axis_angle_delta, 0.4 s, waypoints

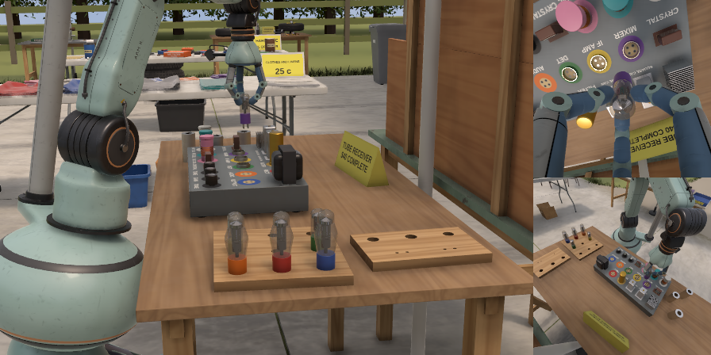R 411 206 213, -1 -1 -100, 97 25 -1, 21, tips 0 -18 145, 17 9 145, -16 9 144. Base. Camera -421 -1279 459, 50 83 -26, 85 -52 -2

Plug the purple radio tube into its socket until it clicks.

position: -0.6 3.0 -6.2; rotation: 0.90 -0.09 0.42 0.5; gripper: 0.7; thumb: 0.0 0.9 -0.4; index: -1.3 -0.7 -0.6; middle: 1.2 -0.5 -0.6
base: 0.0 0.0 0.0
